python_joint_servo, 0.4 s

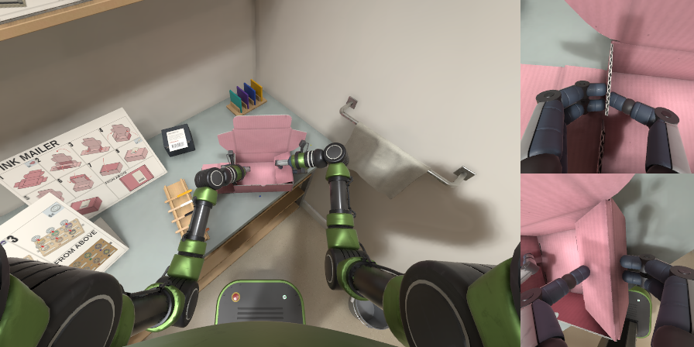R joints 4 10 92 61 -87 85, 593 -111 50, 31 34 -89, 4 -94 -34, 39, tips 0 -31 132, 12 24 131, -12 26 131. L joints -9 0 99 38 -57 77, 611 103 27, 67 4 -74, 6 -100 -1, 0, tips 0 7 128, 12 -8 130, -12 -8 129. Torso joints 629. Base. Head 0 58. Camera 100 -1 800, 53 0 -85, 0 -100 0
right.servo_j([0.072, 0.180, 1.603, 1.071, -1.524, 1.483])
right.gripper.move(0.039)
right.move_thumb(0.000, -0.031, 0.132)
right.move_index(0.012, 0.024, 0.131)
right.move_middle(-0.012, 0.026, 0.131)
left.servo_j([-0.148, -0.005, 1.736, 0.665, -1.003, 1.346])
left.gripper.move(0.000)
left.move_thumb(0.000, 0.007, 0.128)
left.move_index(0.012, -0.008, 0.130)
left.move_middle(-0.012, -0.008, 0.129)
torso.move(0.629)
base.move(0.000, 0.000, 0.000)
head.move(-0.001, 1.011)

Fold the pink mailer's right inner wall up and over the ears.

right.servo_j([-0.045, 0.068, 1.718, 0.788, -1.295, 1.345])
right.gripper.move(0.035)
right.move_thumb(0.000, -0.029, 0.130)
right.move_index(0.012, 0.022, 0.130)
right.move_middle(-0.012, 0.023, 0.130)
left.servo_j([-0.148, -0.001, 1.722, 0.670, -1.003, 1.343])
left.move_thumb(0.000, 0.001, 0.125)
left.move_index(0.012, -0.001, 0.127)
left.move_middle(-0.012, 0.002, 0.123)
